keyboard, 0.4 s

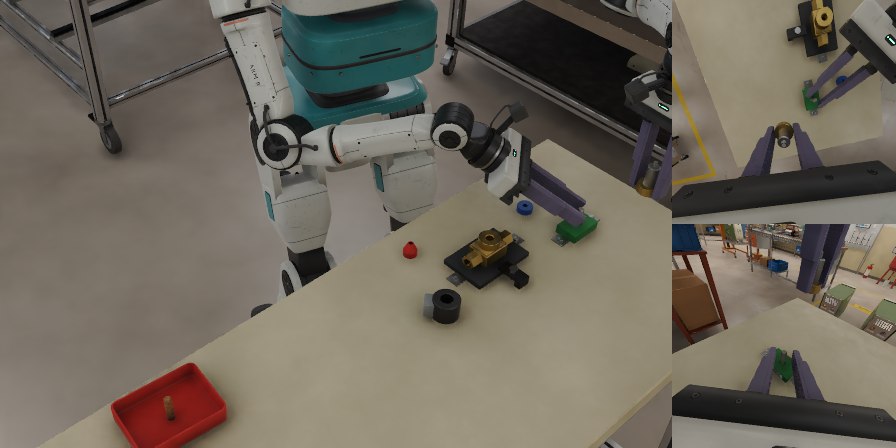R 400 960 1095, 83 54 -17, -21 0 -98, 29. L 485 861 1046, 0 100 0, -58 0 82, 33. Base. Camera 1004, 0 67 74, 100 0 0

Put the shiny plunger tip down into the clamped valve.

R> d6 f4 s1 x29 L> x11
